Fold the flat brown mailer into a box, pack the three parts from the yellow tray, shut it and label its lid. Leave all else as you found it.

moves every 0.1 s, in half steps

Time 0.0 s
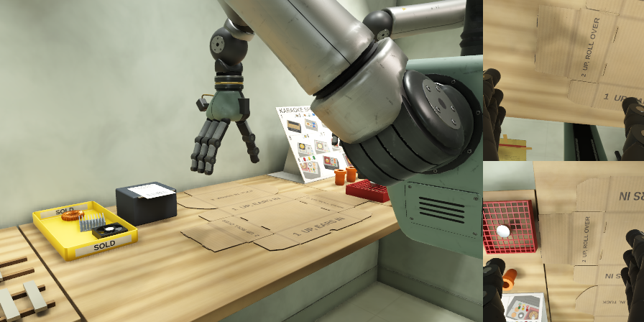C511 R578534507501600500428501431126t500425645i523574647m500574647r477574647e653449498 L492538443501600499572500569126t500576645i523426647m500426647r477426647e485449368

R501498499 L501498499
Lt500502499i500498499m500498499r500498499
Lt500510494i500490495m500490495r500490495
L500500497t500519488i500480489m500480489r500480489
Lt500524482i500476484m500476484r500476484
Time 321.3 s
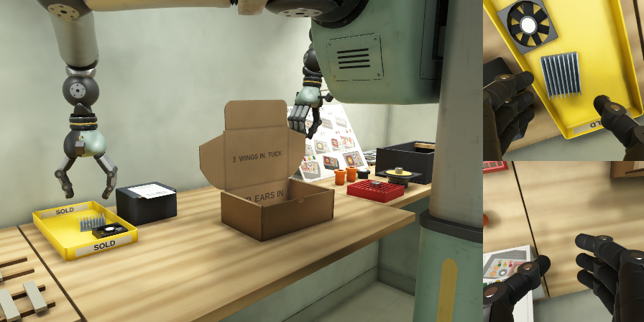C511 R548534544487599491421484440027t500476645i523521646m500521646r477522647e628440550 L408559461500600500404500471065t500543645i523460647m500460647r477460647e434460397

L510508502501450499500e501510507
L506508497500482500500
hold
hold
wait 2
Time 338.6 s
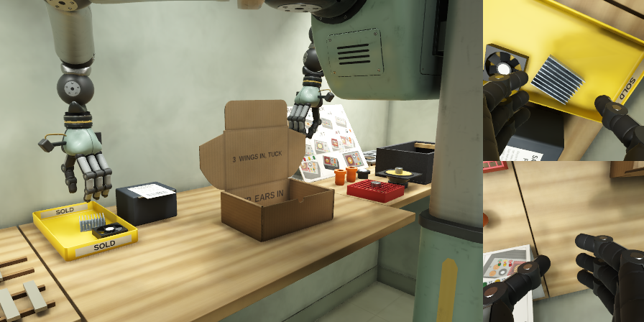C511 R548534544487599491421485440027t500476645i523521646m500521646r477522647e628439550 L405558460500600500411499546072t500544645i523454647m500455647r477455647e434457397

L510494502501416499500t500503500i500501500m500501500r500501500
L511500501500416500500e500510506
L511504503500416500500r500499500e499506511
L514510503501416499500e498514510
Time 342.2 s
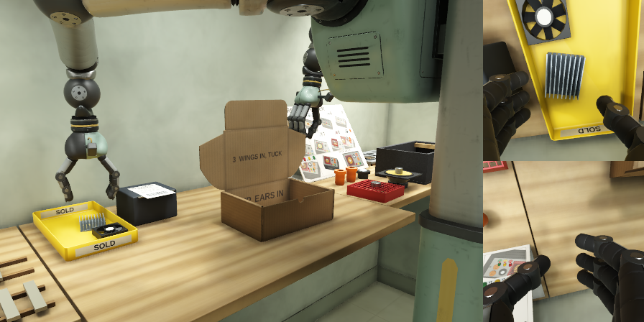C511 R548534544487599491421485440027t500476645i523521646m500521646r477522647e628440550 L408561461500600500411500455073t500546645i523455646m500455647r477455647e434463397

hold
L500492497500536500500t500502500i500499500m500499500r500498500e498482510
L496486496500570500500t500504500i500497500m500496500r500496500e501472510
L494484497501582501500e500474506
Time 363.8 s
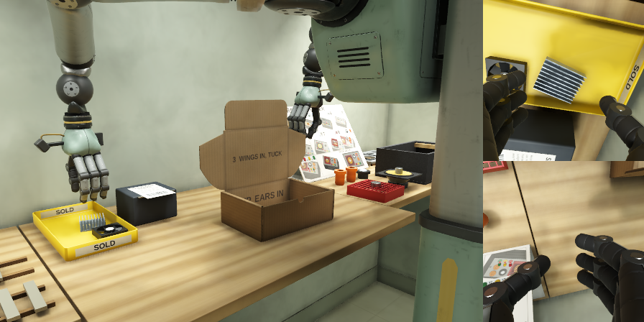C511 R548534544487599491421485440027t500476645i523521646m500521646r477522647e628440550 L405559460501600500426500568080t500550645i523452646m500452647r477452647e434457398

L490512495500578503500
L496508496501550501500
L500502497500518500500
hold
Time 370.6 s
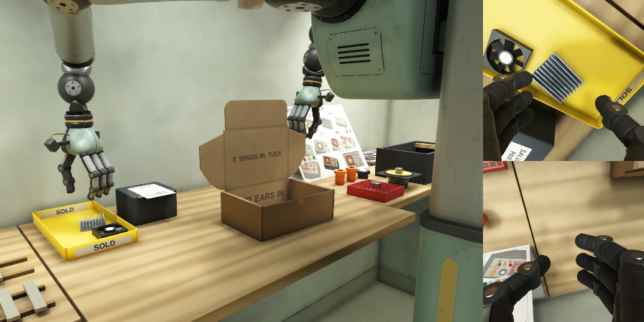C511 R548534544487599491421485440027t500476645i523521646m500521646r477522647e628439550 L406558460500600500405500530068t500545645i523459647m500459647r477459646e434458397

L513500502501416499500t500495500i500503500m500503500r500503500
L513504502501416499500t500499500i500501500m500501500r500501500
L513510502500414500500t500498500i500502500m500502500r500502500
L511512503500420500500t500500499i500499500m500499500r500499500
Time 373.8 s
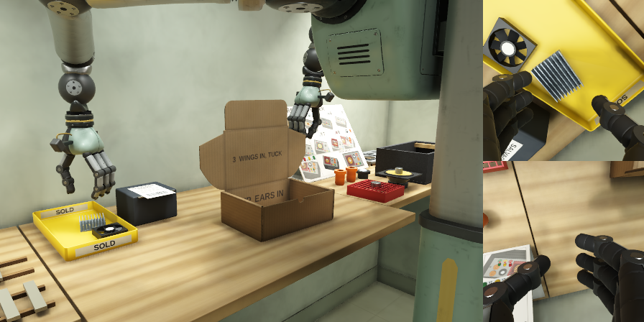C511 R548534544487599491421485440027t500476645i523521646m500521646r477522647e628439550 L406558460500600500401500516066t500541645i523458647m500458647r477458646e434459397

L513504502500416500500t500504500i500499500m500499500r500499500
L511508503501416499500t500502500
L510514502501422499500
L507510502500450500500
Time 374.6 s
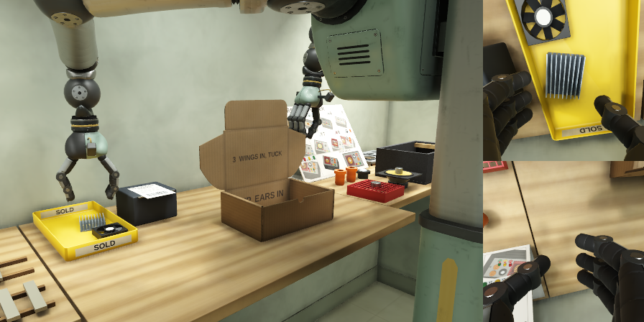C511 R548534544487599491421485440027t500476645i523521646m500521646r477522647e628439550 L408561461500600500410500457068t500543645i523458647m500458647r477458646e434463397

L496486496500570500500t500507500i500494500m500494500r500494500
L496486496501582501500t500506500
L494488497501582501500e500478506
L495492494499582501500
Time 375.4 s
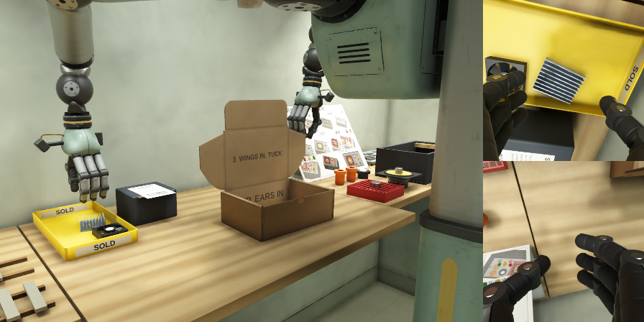C511 R548534544487599491421485440027t500476645i523521646m500521646r477522647e628439550 L405559460500600500431500573080t500550645i523452647m500452647r477452646e434457398

L493512495500578500500
L496508496499548501500
L499502499501518501500
hold
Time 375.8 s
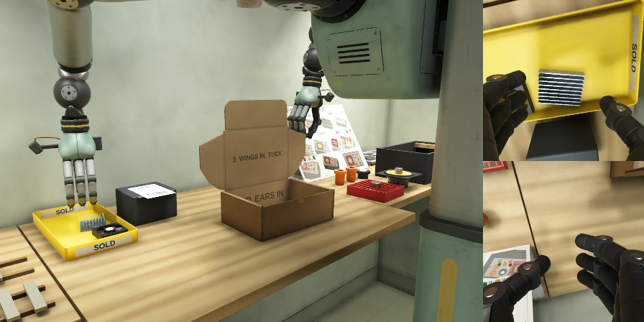C511 R548534544487599491421485440027t500476645i523521646m500521646r477522647e628439550 L404561459500600500456500590080t500550645i523452647m500452647r477452646e434456399

L503498497
hold
hold
L506492500500464500500t500495500i500504500m500503500r500504500
L510486502500428500500t500494500i500505500m500505500r500505500
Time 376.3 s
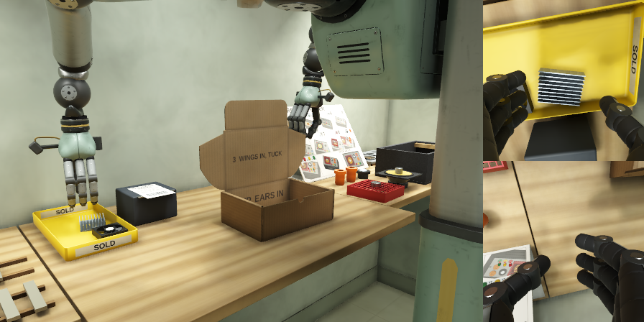C511 R548534544487599491421485440027t500476645i523521646m500521646r477522647e628439550 L404560459500600501447500585079t500549645i523452647m500452647r477453646e434457398

L510486502500416500500i500505500r500505500
L508490500500416500500i500505500m500505500r500505500e498504504
L511492501500414500500m500504500
L511494501501416499500t500498500i500501500m500501500r500501500
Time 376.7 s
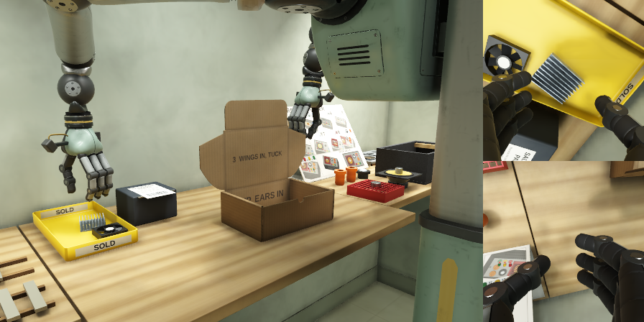C511 R548534544487599491421485440027t500476645i523521646m500521646r477522647e628439550 L406558460500600500407500537069t500544645i523458647m500458647r477458646e434458397

L513498502501416499500t500490500i500505500m500504500r500505500
L513504502500416500500t500499500i500501500m500501500r500501500
L513510505500416500500t500500501e501510513
L511514503501420499500t500503500e499500514
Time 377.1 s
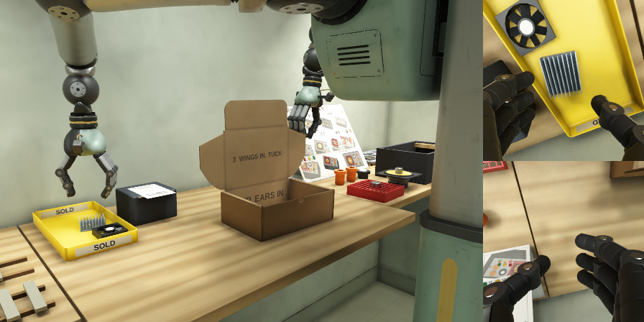C511 R548534544487599491421485440027t500476645i523521646m500521646r477522647e628439550 L408559461500600500401500483062t500540645i523461647m500460647r477461646e434461397

L508510500501450499500
L504502499500482500500
hold
hold
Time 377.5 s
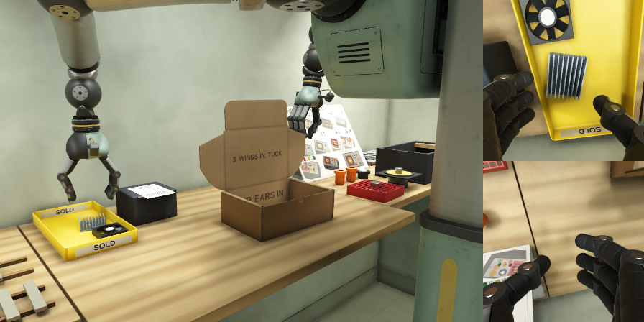C511 R548534544487599491421485440027t500476645i523521646m500521646r477522647e628439550 L409561461500600500411500454065t500542645i523460646m500460647r477460646e434461397

L499492496500536500500t500501500i500498500m500498500r500498500
L496486496500572500500t500505500i500494500m500495500r500494500
L493486495500586500500t500508500i500492500m500492500r500492500
L494488497499584501500t500507500
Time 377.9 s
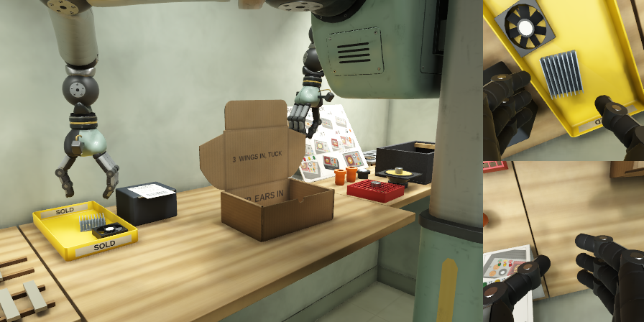C511 R548534544487599491421485440027t500476645i523521646m500521646r477522647e628439550 L408559461500600500400500494072t500546645i523455647m500456647r477456647e434458397

L494492497499584501500
L493494495500586500500e502482511
L492500494500586500500
L490502495501584501500
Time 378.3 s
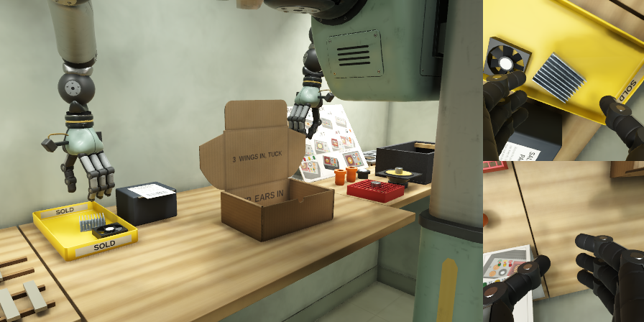C511 R548534544487599491421485440027t500476645i523521646m500521646r477522647e628440550 L406558460500600500416500555080t500550645i523452647m500452647r477452646e434455398

L490508495500584500500
L492514494499580501500
L494510497500552503500
hold
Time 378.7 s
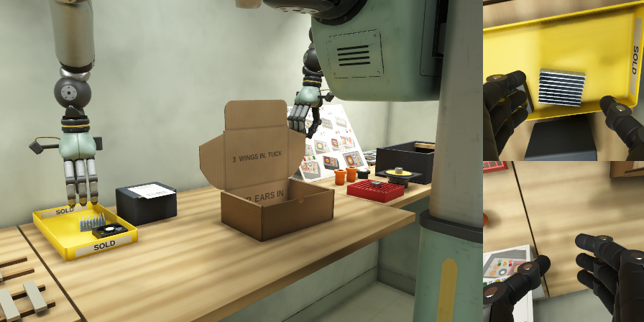C511 R548534544487599491421485440027t500476645i523521646m500521646r477522647e628439550 L404561459500600500453500588080t500550645i523452647m500452647r477452646e434454400

hold
hold
L504492499501466499500t500495500i500504500m500503500r500504500
L508486500501430499500t500494500i500505500m500505500r500505500
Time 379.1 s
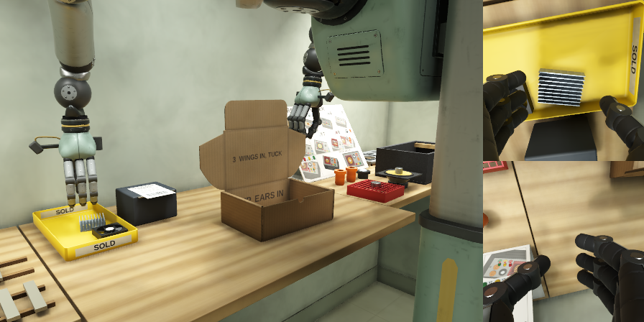C511 R548534544487599491421485440027t500476645i523521646m500521646r477522647e628439550 L404560459500600501448500585079t500549645i523453647m500452647r477453646e434455399

L510486499500416500500t500495500i500505500
L510490502500416500500t500497500i500501500m500501500r500502500e498502504
L510492502500416500500t500488499i500506500m500506500r500506500e500504506
L511494503501418499500t500501500i500501500m500501500r500501500
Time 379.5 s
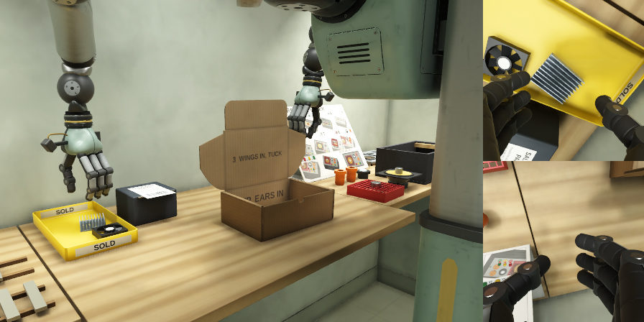C511 R548534544487599491421485440027t500476645i523521646m500521646r477522647e628439550 L406558460499600500408499538069t500543645i523457647m500457647r477457646e434455398

L511500501500418497500t500501500m500501500
L511504503500416500500
L513510505500416500500
L513514502500422500500
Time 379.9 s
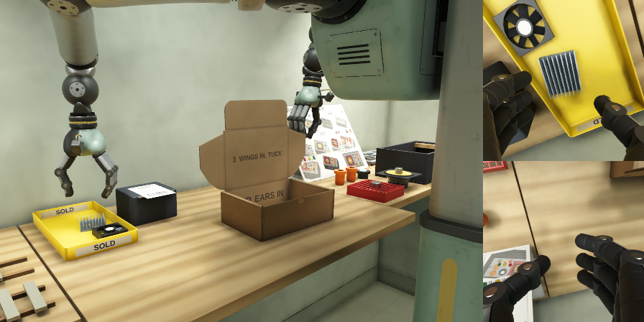C511 R548534544487599491421485440027t500476645i523521646m500521646r477522647e628439550 L408559461500600500402500478068t500543645i523458646m500458647r477458646e434459397

L508508500500450500500
hold
hold
hold
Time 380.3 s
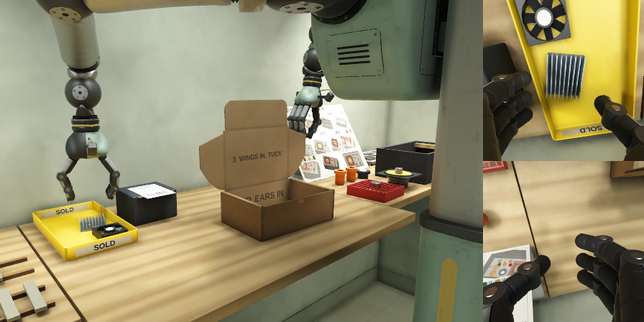C511 R548534544487599491421485440027t500476645i523521646m500521646r477522647e628439550 L409561461500600500410500457068t500544645i523458646m500458647r477458646e434461397

L499494499500534500500t500504500i500497500m500497500r500497500
L496488496500568500500t500507500i500494500m500494500r500494500e500480508
L495486494500582500500t500506500i500494500m500494500r500494500
L494488497500584500500
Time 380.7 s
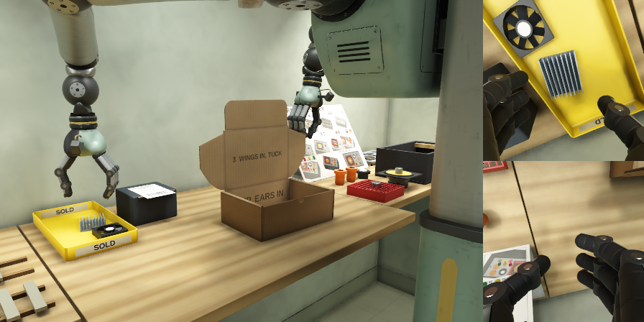C511 R548534544487599491421485440027t500476645i523521646m500521646r477522647e627438550 L408559461500600500401500488075t500547645i523454647m500454647r477454647e434458397

L496492496500584500500
L494492497500582500500
L492500494500582500500
L490504495501584501500
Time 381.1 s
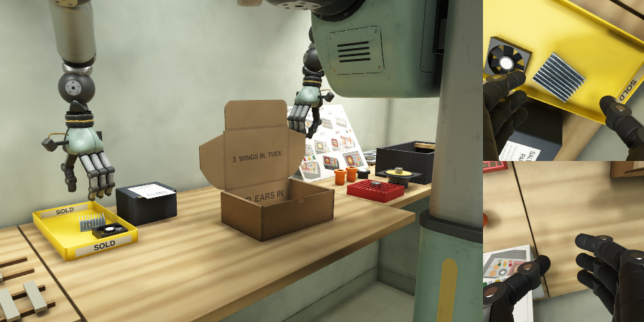C511 R548534544487599491421485440027t500476645i523521646m500521646r477522647e627439550 L406558460501600500416500555080t500550645i523452647m500452647r477452646e434456398

L492510494500582503500
L492512494499578501500e501488518
L496508496500550500500e501494513
Le501498507
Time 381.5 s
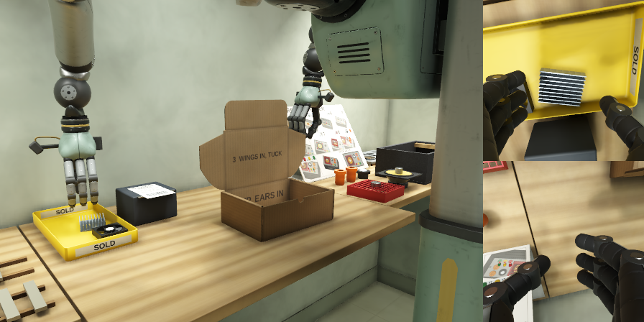C511 R548534544487599491421485440027t500476645i523521646m500521646r477522647e628439550 L404561459500600500454500589080t500550645i523452647m500452647r477452646e434454400

L501498499500502500500
hold
hold
hold
hold
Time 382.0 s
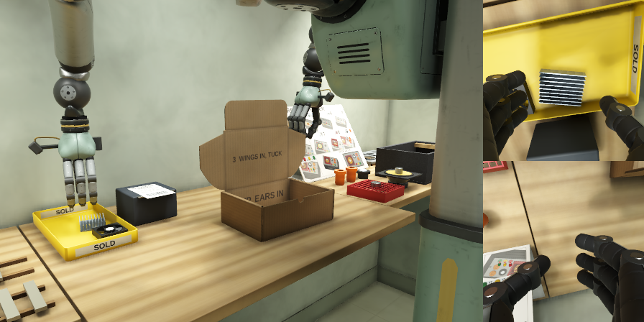C511 R548534544487599491421485440027t500476645i523521646m500521646r477522647e628439550 L404561459500600500455500589080t500550645i523452647m500452647r477452646e434454400

L506492500501464501500t500497500i500503500m500503500r500503500
L508486500500430500500t500493500
L510486499500416500500t500498500i500501500m500501500r500501500
L510490502500416500500t500498500i500501500m500501500r500502500
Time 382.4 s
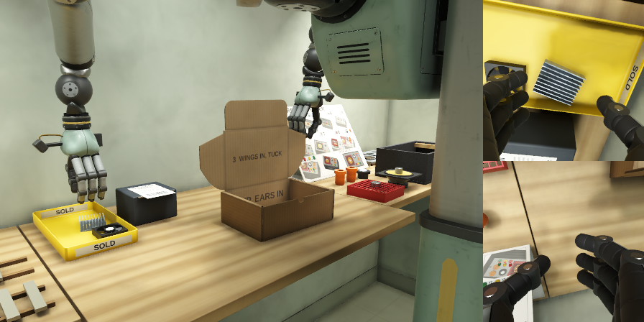C511 R548534544487599491421485440027t500476645i523521646m500521646r477522647e628439550 L405559459500600500423500564074t500546645i523454646m500454647r477454646e434455398

L510492502501418499500t500492500i500505500m500505500r500505500
L510494502501418499500t500501500i500501500m500501500r500501500
L511500501500416500500t500494500i500504500m500504500r500504500
L513504502500414500500t500504500i500499500m500499500r500498500
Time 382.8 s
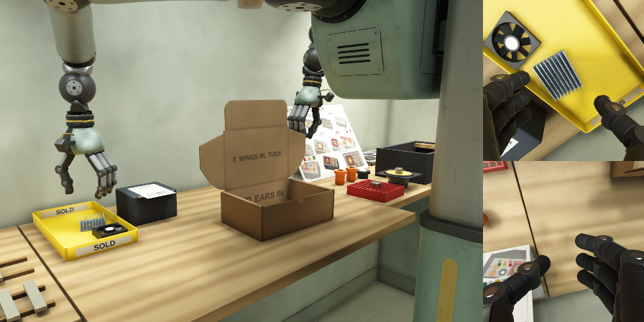C511 R548534544487599491421485440027t500476645i523521646m500521646r477522647e628439550 L407558460500600500400500506070t500543645i523456647m500456647r477456646e434458397

L514510503500416500500e503516506
L511514503500422500500m500498500r500498500e501512513
L508508503500450500500
hold
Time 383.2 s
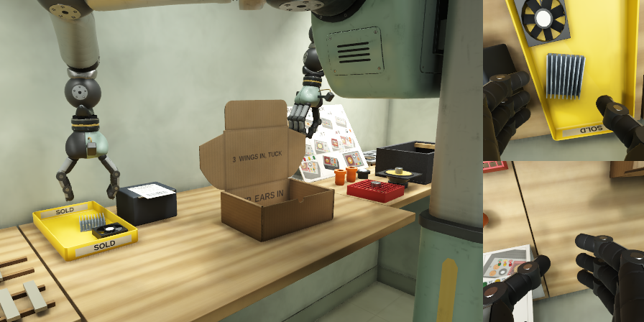C511 R548534544487599491421484440027t500476645i523521646m500521646r477522647e628439550 L409561461500600500410500456073t500546645i523456646m500455647r477455646e434460397

L503500497
hold
L501498499500506500500t500502500i500498500m500498500r500498500
L497492497500534500500t500504500i500496500m500496500r500496500
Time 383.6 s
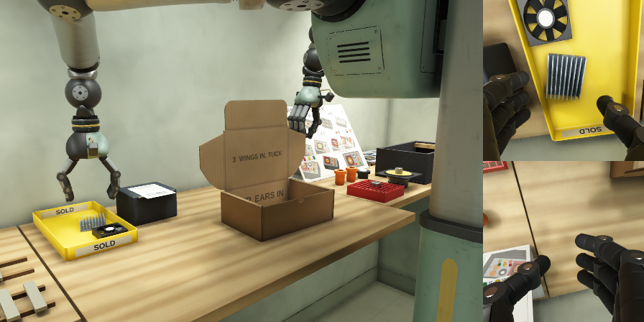C511 R548534544487599491421485440027t500476645i523521646m500521646r477522647e628439550 L409561461500600500410500456074t500547645i523455647m500455647r477455646e434461397

L496486496500568500500
L495486494500584500500
L494488497500584500500
L494492497500584500500
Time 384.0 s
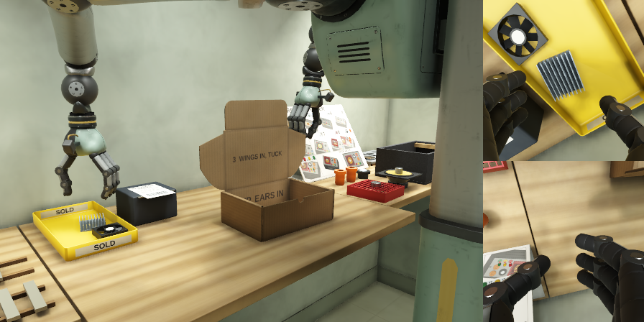C511 R548534544487599491421485440027t500476645i523521646m500521646r477522647e628439550 L407559460500600500401500510081t500550645i523452647m500452647r477452646e434458397

L494494497501586501500
L495500494501586501500e501484507
Re496504501 L490504492499586501500
L489508494499586501500e501492516
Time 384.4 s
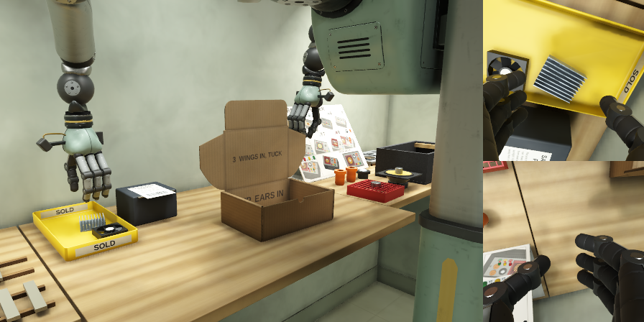C511 R548534544487599491421484440027t500476645i523521646m500521646r477522647e627438551 L405559460500600500427500568081t500550645i523452647m500452647r477452646e434455398

L492514494500578500500e501494513
L496504498500550500500
L500502497
hold
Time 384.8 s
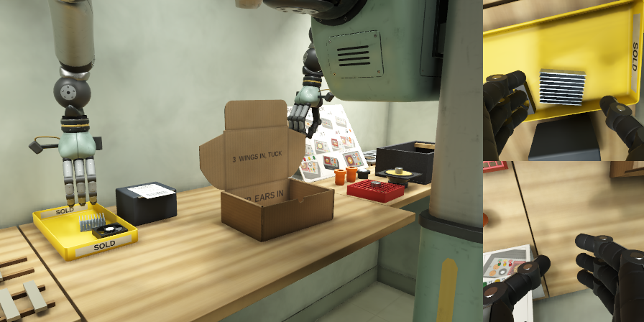C511 R548534544487599491421484440027t500476645i523521646m500521646r477522647e628440550 L404561459500600500457500590081t500550645i523452647m500452647r477452646e434454400

hold
L506492500501464501500t500497500i500502500m500502500r500502500
L508486500501430501500i500501500m500501500r500501500
L508486500500416500500t500490500i500505500m500504500r500505500
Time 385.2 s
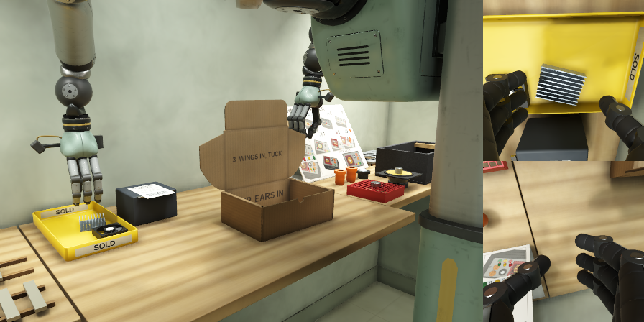C511 R548534544487599491421485440027t500476645i523521646m500521646r477522647e628440550 L405560459500600500436500577078t500548645i523453646m500452647r477452646e434455398

L508488500501416499500t500498500i500502500m500502500r500503500
L510492502501416499500t500495500i500504500m500504500r500504500
L510496502500416500500t500503500i500500501m500501500r500500501
L510500502500416500500t500502500i500499500r500499500e501506507
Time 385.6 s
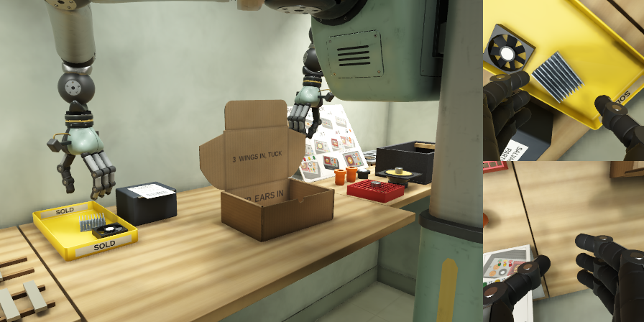C511 R548534544487599491421485440027t500476645i523521646m500521646r477522647e628440550 L406558460500600500405500531071t500544645i523456647m500455647r477456646e434458397

L513504502501418499500i500499500r500499500
L513508505501416499500
L513514502500422500500
L507508502500450500500
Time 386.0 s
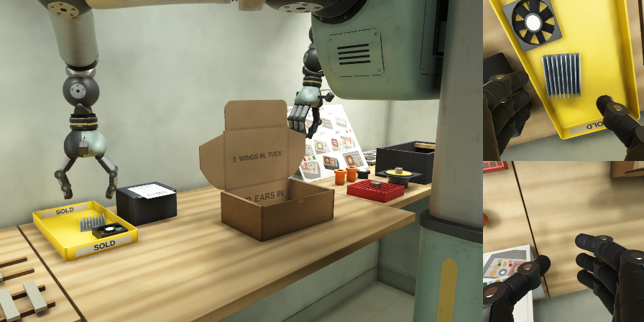C511 R548534544487599491421485440027t500476645i523521646m500521646r477522647e628439550 L408560461500600500407500464073t500546645i523455647m500455647r477455647e434460397

hold
L501498499500498500500
hold
L501498499500506500500t500502500i500498500m500498500r500498500
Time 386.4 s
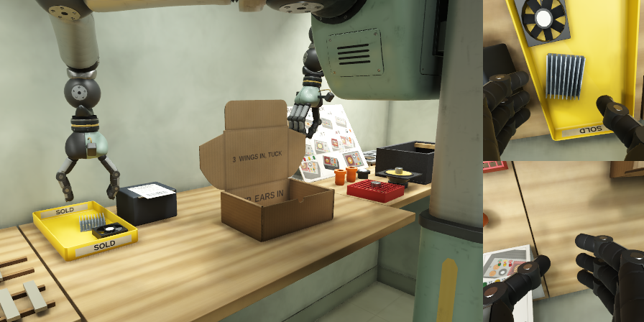C511 R548534544487599491421485440027t500476645i523521646m500521646r477522647e628439550 L409561461500600500410500457073t500546645i523455647m500455647r477455647e434461397

L500492497500534500500t500504500i500497500m500496500r500497500
L496488496500566500500i500497500r500497500
L494486497500582500500
L494488497500584500500
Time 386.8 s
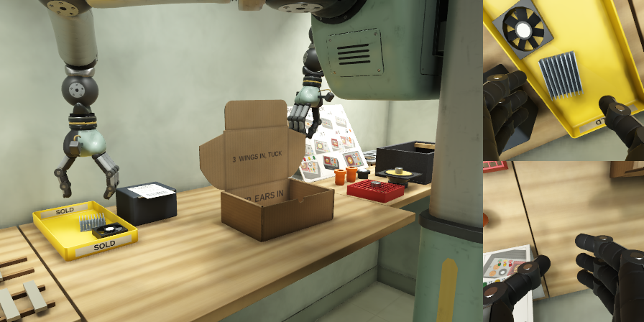C511 R548534544487599491421485440027t500476645i523521646m500521646r477522647e628439550 L408559460500600500400500497079t500549645i523452647m500452647r477452647e434459397

L494492497500582503500e502482509
L493494495500584503500e500480508
L493498495500584500500
L493504495500584500500
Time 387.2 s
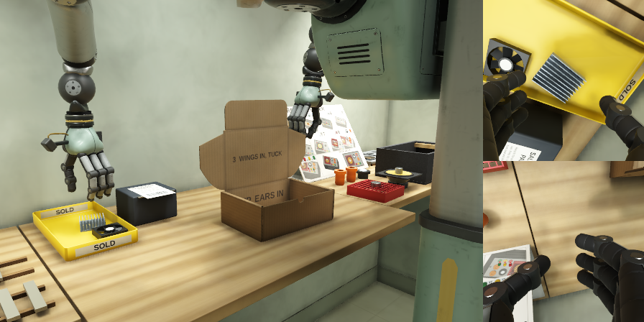C511 R548534544487599491421485440027t500476645i523521646m500521646r477522647e628439550 L406558460500600500417500555080t500550645i523452647m500452647r477452647e434455398

L490510495499584501500
L490512495499578501500
L496508496500548500500
L500502497
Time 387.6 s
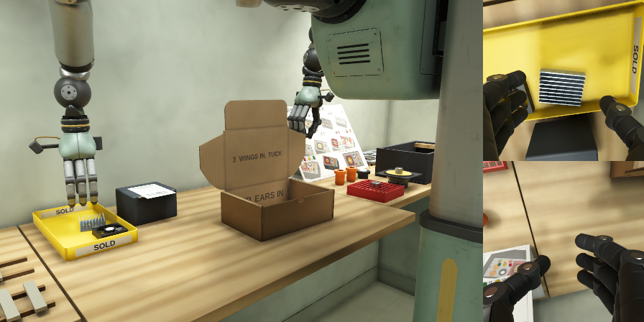C511 R548534544487599491421485440027t500476645i523521646m500521646r477522647e628439550 L404561459500600500456500590080t500550645i523452647m500452647r477452647e434455399

L501498499500502500500
hold
hold
L504492499500464500500t500497500i500501500m500502500r500502500
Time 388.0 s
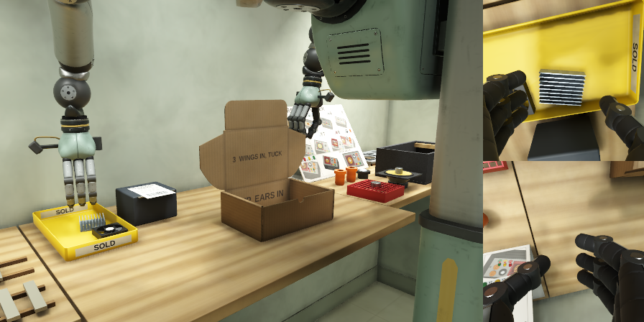C511 R548534544487599491421485440027t500476645i523521646m500521646r477522647e628439550 L404561459500600500457500590080t500550645i523452647m500452647r477452647e434455400

L508488500500430500500t500494500i500505500m500505500r500505500
L511486501501416501500e502506496
L511488501500414500500t500497500i500505500m500505500r500505500e497504500
L510490502501414499500t500498500i500504500m500504500r500504500e499506501
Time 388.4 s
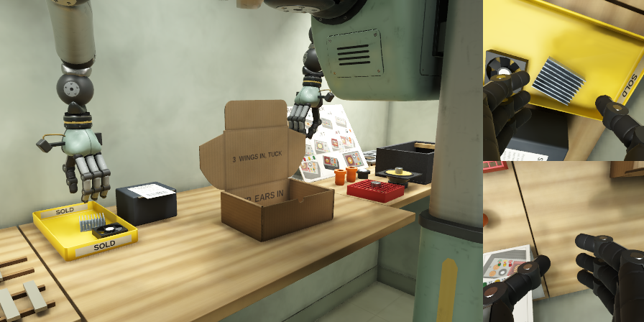C511 R548534544487599491421485440027t500476645i523521646m500521646r477522647e628440550 L405558459500600500415500552071t500545645i523457647m500456647r477457647e434456398

L511496503501414499500
L511500503500416500500t500501500i500500499m500501500r500501500
L511504503500416500500t500495500i500503500m500503500r500503500
L514510503500416500500t500499500i500501500m500501500r500501500
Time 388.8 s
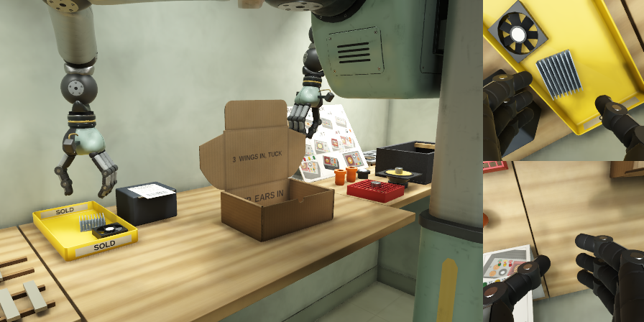C511 R548534544487599491421485440027t500476645i523521646m500521646r477522647e628439550 L408559460500600500400500491068t500544645i523459646m500459647r477459647e434458397

L513514502500422500500t500497500i500502501m500502500r500502500
L510510502500448500500t500499500i500499500m500499500r500499500
hold
hold
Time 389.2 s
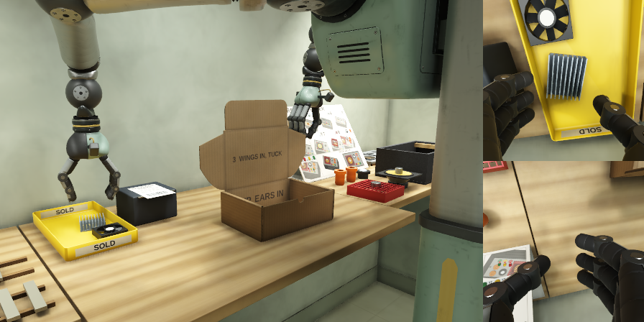C511 R548534544487599491421485440027t500476645i523521646m500521646r477522647e628439550 L409561461500600500411500454065t500542645i523460647m500460647r477460647e434461397

hold
L497492497500536500500t500504500i500497500m500497500r500496500
L496486496500570500500t500507500i500493500m500493500r500493500
L493484495500584500500t500508500i500493500m500493500r500493500e501476507
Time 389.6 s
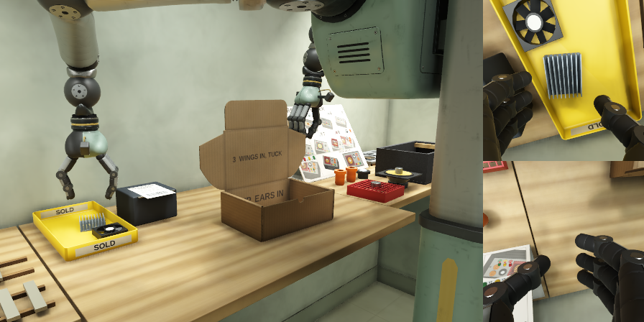C511 R548534544487599491421485440027t500476645i523521646m500521646r477522647e628439550 L408560461500600500402500479070t500544645i523457647m500457647r477457647e434460397

L495490494500582500500r500495500
L494492497500582500500
L496494496500584500500
L493498495501584501500
